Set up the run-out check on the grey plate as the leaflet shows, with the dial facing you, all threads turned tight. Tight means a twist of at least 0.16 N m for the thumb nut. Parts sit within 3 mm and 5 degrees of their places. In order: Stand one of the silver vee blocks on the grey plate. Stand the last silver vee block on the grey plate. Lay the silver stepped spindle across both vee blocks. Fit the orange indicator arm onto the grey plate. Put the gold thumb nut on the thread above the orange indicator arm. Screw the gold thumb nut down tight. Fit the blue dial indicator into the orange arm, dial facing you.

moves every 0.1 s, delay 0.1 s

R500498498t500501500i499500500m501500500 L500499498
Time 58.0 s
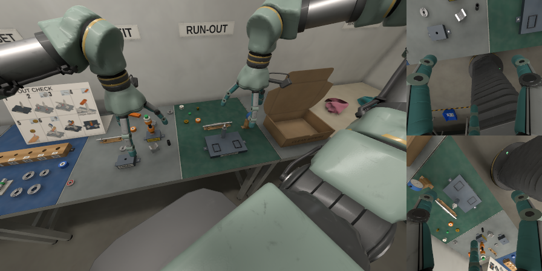C547 R537573351500600500417500445142t500418647i571541647m429541647e595498314 L450575326500600500583500555142t500582647i571459647m429459647e401525275

R499499498t500509500i492496500m508496500
R498500499t500512500i490494500m510494500
R497500499t500511500i491494500m509494500
Rt500508499i491495499m509495499
Rt500506500i491495500m509495500
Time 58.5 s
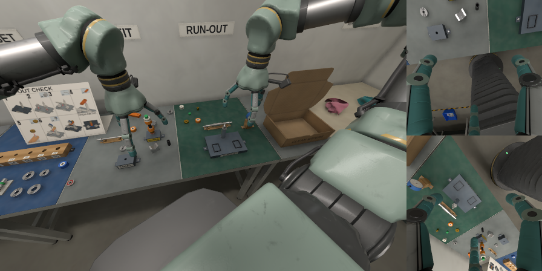C547 R536573351500600500417500445123t500431647i560535647m440535647e595498315 L450575325500600500583500556142t500582647i571459647m429459647e401525275

Rt500505500i491495500m509495500
Rt500506500i490494500m510494500
Rt500507500i490494500m510494500
Rt500508500i490494500m510494500
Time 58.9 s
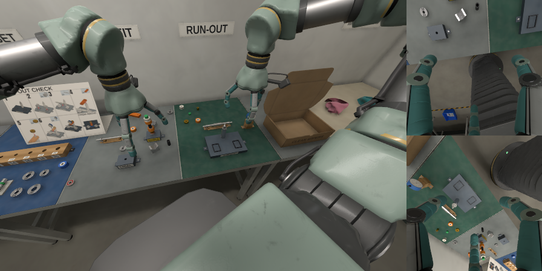C547 R536573351500600500417500445100t500438647i549528647m451528647e595498315 L450575325500600500583500556142t500582647i571459647m429459647e401525275

Rt500508500i490494500m510494500
R500497497t500508500i490494500m510494500
Rt500508500i491495500m509495500
Rt500508500i496497500m504497500
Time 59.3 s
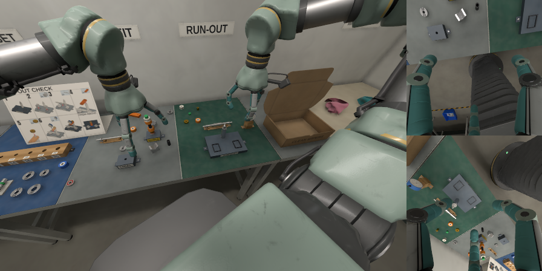C547 R536573351500600500417500445076t500448647i537521647m463521647e595498315 L450575325500600499583500555142t500582647i571459647m429459647e401525275

Rt500511500i496498500m504498500
Rt500508500i499499500m501499500
Rt500508498i486492496m514492496
Rt500503500i499499500m501499500
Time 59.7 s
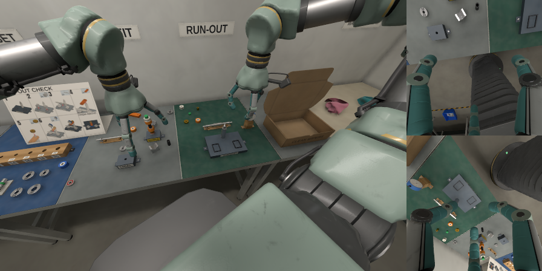C547 R536573351500600500417500445062t500459647i533519647m467519647e595498315 L450575325500600500583500556142t500582647i571459647m429459647e401525275

Rt500509498i490495497m510495497
R501499499t500502501i505503501m495503501
R503499500500501501500
R506500501500502502500
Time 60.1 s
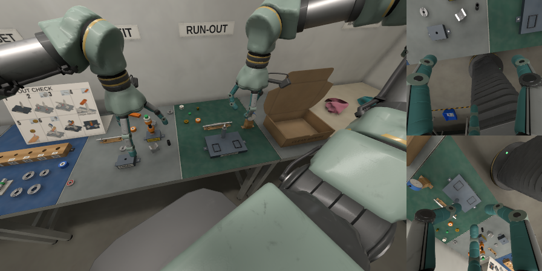C547 R536573351500600500417500445049t500465646i527516645m473516645e595498315 L450575325500600500583500556142t500582647i571459647m429459647e401525275

R510501502500503503500t500499500
R514503504500504504500
R517505506500505505500
R519507506500506506500
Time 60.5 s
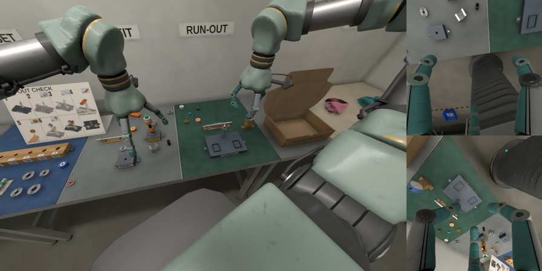C547 R540574352496600500415496448056t500463646i531518646m469518646e601503313 L450575325500600500583500556142t500582647i571459647m429459647e401525275

R520510506499506507500
R520514506498506508500
R519518507498506509500
R517523507497506510500e523542500
